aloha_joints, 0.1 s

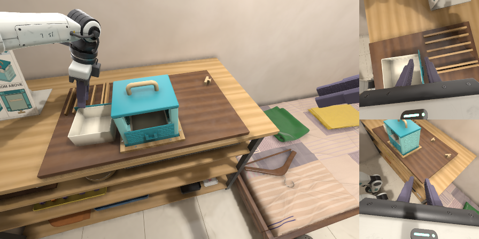R joints 48 100 -33 113 -50 66 -40, 418 -328 265, 40 58 -71, 82 -57 0, 34. L joints 105 24 -122 57 -83 92 127, 588 345 114, -7 40 -91, 99 17 0, 34. Torso joints 299. Base. Camera 149 -1 487, 67 -1 -74, -1 -100 0
[1.833, 0.422, -2.129, 0.987, -1.452, 1.599, 2.217, 0.27, 0.834, 1.743, -0.569, 1.972, -0.868, 1.153, -0.707, 0.26, 0.299, 0.000, 0.000, 0.000]

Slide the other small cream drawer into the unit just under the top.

[1.784, 0.416, -2.134, 0.977, -1.465, 1.560, 2.238, 0.17, 0.834, 1.742, -0.569, 1.972, -0.868, 1.153, -0.707, 0.26, 0.299, 0.000, 0.000, 0.000]
